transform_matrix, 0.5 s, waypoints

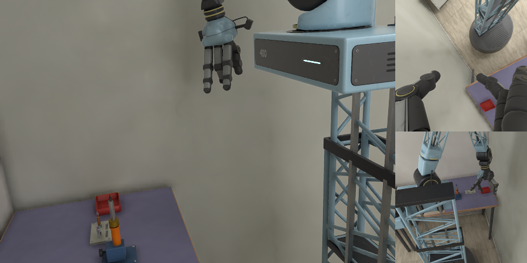R 141 -395 418, -24 -6 -97, 60 78 -20, 83, tips 0 -61 176, 30 121 160, 0 46 178, -30 121 160. Camera 487 708 591, -19 -94 -29, -97 22 -7
matrix: -0.763 0.599 -0.242 0.141 0.629 0.775 -0.063 -0.395 0.150 -0.200 -0.968 0.418; gripper: 0.083; thumb: 0.000 -0.061 0.176; index: 0.030 0.121 0.160; middle: 0.000 0.046 0.178; ring: -0.030 0.121 0.160

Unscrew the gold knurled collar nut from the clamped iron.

matrix: -0.041 0.968 -0.248 0.230 0.999 0.043 0.003 -0.375 0.014 -0.248 -0.969 0.443; gripper: 0.052; thumb: 0.000 -0.043 0.176; index: 0.030 0.125 0.157; middle: 0.000 0.032 0.178; ring: -0.030 0.125 0.157
